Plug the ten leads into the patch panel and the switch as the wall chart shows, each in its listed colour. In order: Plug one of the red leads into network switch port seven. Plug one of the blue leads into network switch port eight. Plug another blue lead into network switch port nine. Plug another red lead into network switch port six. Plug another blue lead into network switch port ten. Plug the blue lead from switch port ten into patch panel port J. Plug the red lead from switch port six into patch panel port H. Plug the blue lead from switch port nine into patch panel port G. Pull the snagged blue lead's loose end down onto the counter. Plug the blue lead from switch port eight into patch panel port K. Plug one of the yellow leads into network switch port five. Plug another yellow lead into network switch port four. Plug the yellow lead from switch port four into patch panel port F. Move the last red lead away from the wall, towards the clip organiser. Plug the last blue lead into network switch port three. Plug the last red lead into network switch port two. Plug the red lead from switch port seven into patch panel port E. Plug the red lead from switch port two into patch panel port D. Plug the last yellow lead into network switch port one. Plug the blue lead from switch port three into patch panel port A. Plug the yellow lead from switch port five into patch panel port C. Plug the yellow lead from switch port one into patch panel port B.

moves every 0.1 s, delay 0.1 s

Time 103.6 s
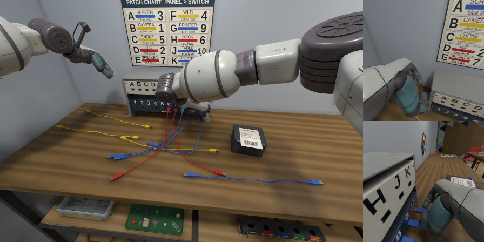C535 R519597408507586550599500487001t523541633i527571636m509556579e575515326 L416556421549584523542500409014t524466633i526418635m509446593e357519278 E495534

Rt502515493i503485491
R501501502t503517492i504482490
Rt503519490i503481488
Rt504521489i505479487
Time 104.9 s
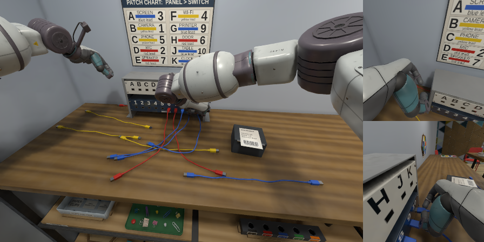C535 R519597409508585552599499486001t523542633i527571636m509556578e574516327 L416556421549584523542500409014t524466633i526418635m509446593e357519278 E495534

hold
R500501501m500500501
R500500500t503516492i503484490m500499504
Rt502505497i501497496m500498509
R500499500t501497500i499507499m500500510
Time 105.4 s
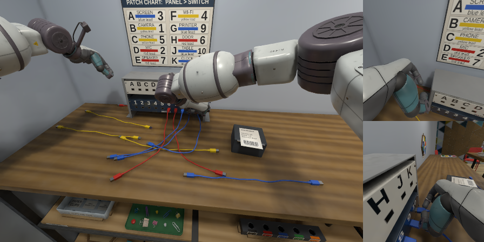C535 R519597409508585552599499486000t523542633i529570636m509555579e574516326 L416556421549584523542500409014t524466633i526418635m509446593e357519278 E495534

R499500497500502501500t501496500i496509500m500500508
R497501493501505501500i498509501m500500507
R496502491502506501500i498504500
R496502491502505500500i499500500
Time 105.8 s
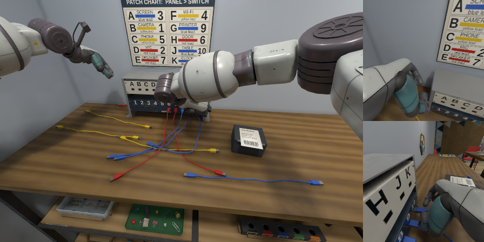C535 R519597408509585552599500483007t524539633i527578636m509554591e574516326 L416556421549584523542500409014t524466633i526418635m509446593e357519278 E495534

R497501495501503500500
R499501498
hold
hold
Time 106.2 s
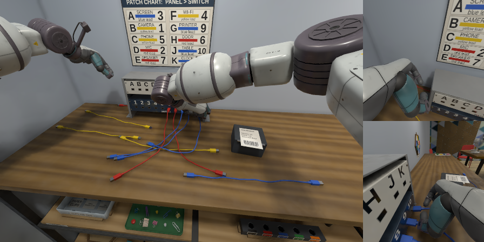C535 R518598405512584553598501478008t525538633i526578636m509554593e573516327 L416556421549584523542500409014t524466633i526418635m509446593e357519278 E495534

Rt499502501i500498500
Rt499505501i500495500
Rt499505500i500495500
Ri501495500
Rt500504500i501495500
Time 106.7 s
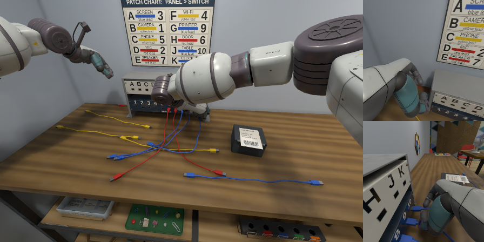C535 R518598405512584553598501478002t524542634i527574636m509554593e573517327 L416556421549584523542500409014t524466633i526418635m509446593e357519278 E495534

Rt500503500i501495500
R500500500t500504500i501495500
Rt500505499i501495500
Ri500495499
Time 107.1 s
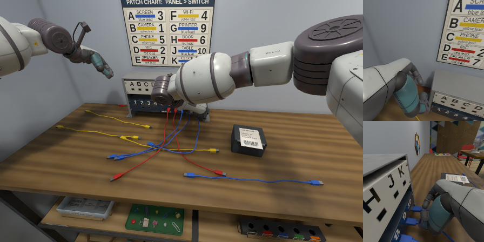C535 R517598405512584553598500478000t524544634i528568636m509554593e573517327 L416556421549584523542500409014t524466633i526418635m509446593e357519278 E495534

Rt499505499i500495499
Rt500504497i500496497m500500499
Rt501513493i502488493m500500497
Rt503520488i504482488m500499496
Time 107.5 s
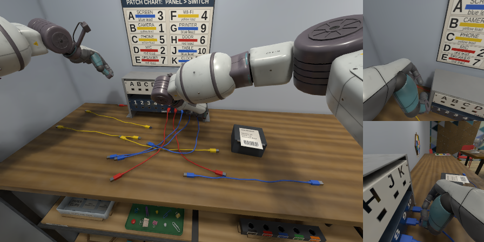C535 R517598405512584553598500478000t524546634i528565635m509554593e573516327 L416556421549584523542500409014t524466633i526418635m509446593e357519278 E495534

Rt503522487i504481487m500500496
Ri504481487m500500496
R501501503t503522487m500500496
R501502506m500500496
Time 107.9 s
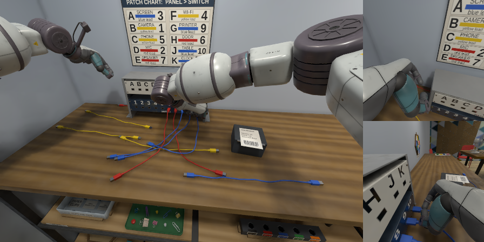C535 R517598405512584553598500478000t524547633i528563635m509554587e573516327 L416556421549584523542500409014t524466633i526418635m509446593e357519278 E495534

R501502508m500500496
R501502510m500500496
R501503512m500500496
R502503513
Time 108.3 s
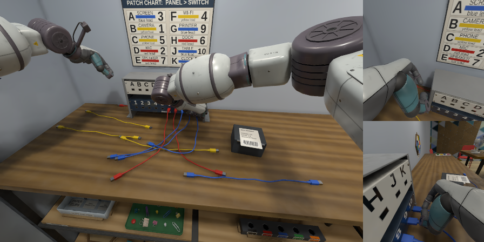C534 R517598407511584553598500478000t524547633i528564635m509554582e572517328 L416555421549584523542500409014t524466633i526418635m509446593e357519278 E495534

Rm500501498
Rm500501498
Rm500502498
hold
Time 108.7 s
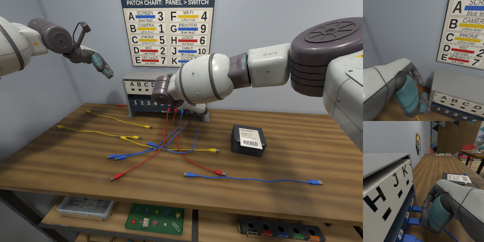C534 R517598408511584553598500479000t524547633i528564635m509555579e572518328 L416555421549584523542500409014t524466633i526418635m509446593e357519278 E495534

hold
R501501504t503519489i504484489m500500501
R501500500t501507495i501497496m500499506
R500500499t500492500i498513500m500498512
R500498499t500486501i498518500m500500510
R500494494t500485502i498518501
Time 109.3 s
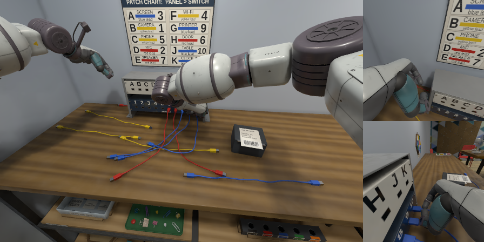C535 R518598407511584553598501478000t524547632i528567634m509555584e572517327 L416556421549584523542500409014t524466633i526418635m509446593e357519278 E495534

R499489488t500487501i499509501m500500504
R496483479t500494499i500502500
R492478472500497500500t500501499i500499500e508479493
R483478469500491500500e506478493
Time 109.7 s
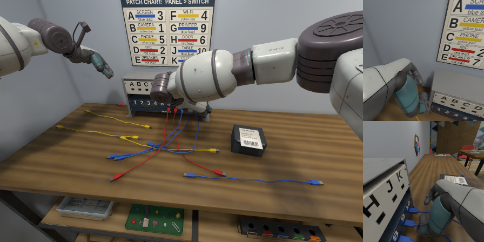C535 R517594402511584553598501478018t524531634i526584635m509555592e574514326 L416556421549584523542500409014t524466633i526418635m509446593e357519278 E495534

R475483469499485500500t500503500
R469490473499482500500 L500499500
R469495477499481500500
R468498479499481500500
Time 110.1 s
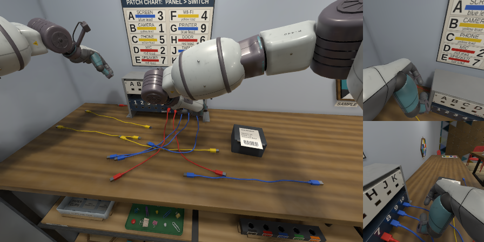C535 R508587390502584555600500496015t524534633i526583635m509554593e576507324 L416555421549584523542500409014t524466633i526418635m509446593e357519278 E495534

R468499479500481500500
R468499479500480500500
R468499480500480500500e499493498
R470502481500480501500e499494498
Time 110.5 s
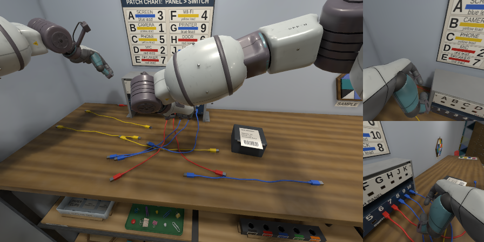C535 R492586381486584552596500527014t524534633i526583635m509554593e575503322 L416556421549584523542500409014t524466633i526418635m509446593e357519278 E495534

R470506481500481501500e498496499
R472511482499481500500
R472514483500480500500
R474519484500480501500
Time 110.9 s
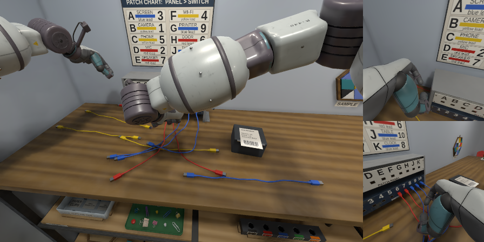C535 R481588374474584548587500549014t524534633i526583635m509554593e574502322 L416556421549584523542500409014t524466633i526418635m509446593e357519278 E495534

R475522484500480501500
R477526486500482501500
R480527488500484501500
R487527493500490501500e498514505
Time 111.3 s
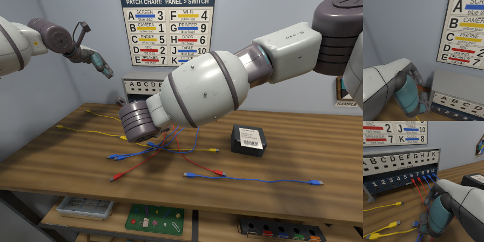C535 R470597367462584539571499570014t524534633i526583635m509554593e573506324 L416556421549584523542500409014t524466633i526418635m509446593e357519278 E495534

R495522497500495500500e497511504
R499514499e497505502
Re500504501
hold
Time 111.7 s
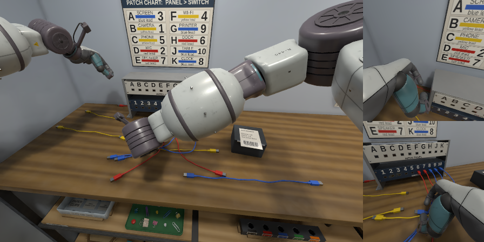C535 R466606365459584535564499577014t524534633i526583635m509554593e572511326 L416556421549584523542500409014t524466633i526418635m509446593e357519278 E495534

hold
hold
hold
R500507506
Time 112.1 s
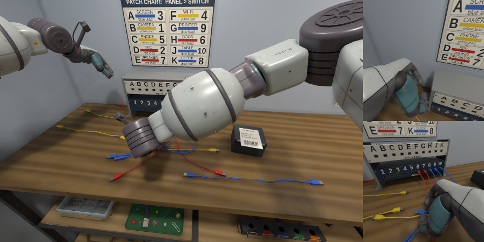C535 R466606365458584535564500577014t524534633i526583635m509554593e572511326 L416555421549584523542500409014t524466633i526418635m509446593e357519278 E495534

R501513510
R502519512
R502519511
R501519507500501501500e496510503
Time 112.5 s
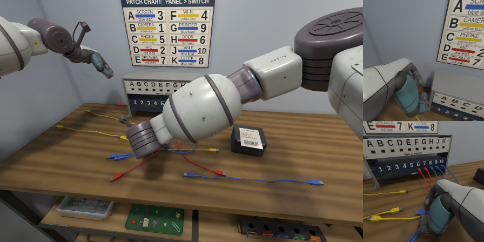C535 R467611368459584535564500577014t524534633i526583635m509554593e572514326 L416556421549584523542500409014t524466633i526418635m509446593e357519278 E495534

R500515503e495509503
R500510499500500500500m499500500 Le500498499
Rm499500501e500504501
hold
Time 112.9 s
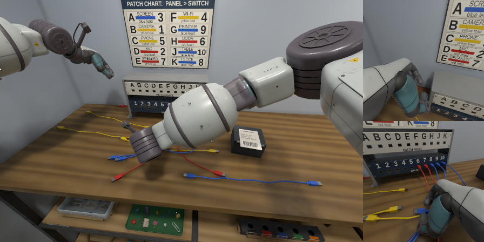C535 R466616370458584535564500577013t525535632i526583635m508554592e571518328 L416556421549584523542500409014t524466633i526418635m509446593e357518278 E495534

hold
hold
Rt498498501
hold
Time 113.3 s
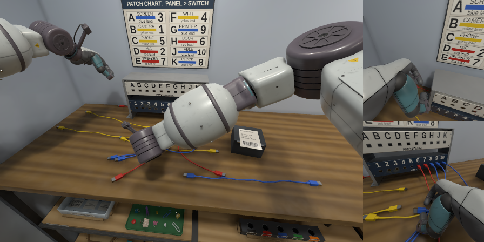C535 R467617370458584535564500577013t525535632i526583635m508554593e571519328 L416557422549584523542500409014t524466633i526418635m509446593e357519278 E495534

Rt498498502m501500501
Rt497498502
R500501500500497500500
R501497501500493500500
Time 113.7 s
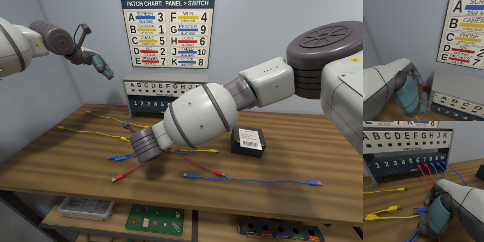C535 R467617370458584535564500577013t525535633i526583635m509554593e571519328 L416557422549584523542500409014t524466633i526418635m509446593e357519278 E495534

R501496499500494500500
R499497497
R498501497
R498505499m499500500
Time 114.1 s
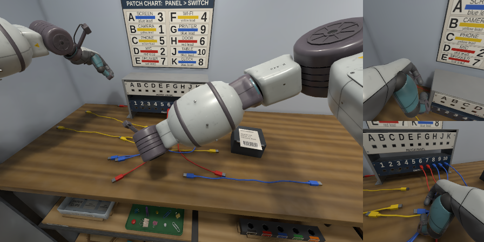C535 R466615369456584532559500581015t523533634i526583635m509554594e573518327 L416557421549584523542500409014t524466633i526418635m509446593e357519278 E495534

R500506500m499500499
hold
Rt501499500
hold
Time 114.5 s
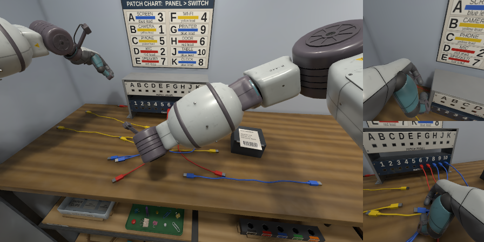C535 R466616369456584532559500581015t523534634i526583635m508554593e573519327 L416557422549584523542500409014t524466633i526418635m509446593e357519278 E495534

hold
Rm501500500
Rt500500501
hold
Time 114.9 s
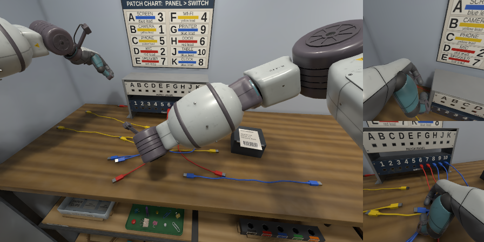C535 R466617369456584532559500581015t524533633i526583635m508554593e573519327 L416557422549584523542500409014t524466633i526418635m509446593e357519278 E495534

hold
R500502501t500502500i500498500
R501502503t500505500i500496501
R501503504i500496501
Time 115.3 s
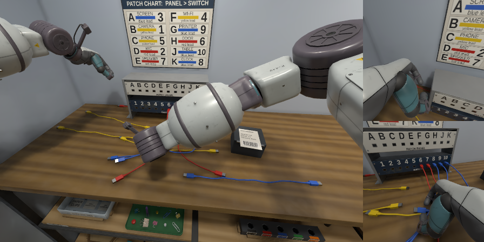C535 R466617369456584532559500581014t524534633i526582635m509555593e574518327 L416557422549584523542500409014t524466633i526418635m509446593e357519278 E495534

R502503504t500502500i501495500
R502502504t500498500i501494500
R502502505i501494500
Ri500495500
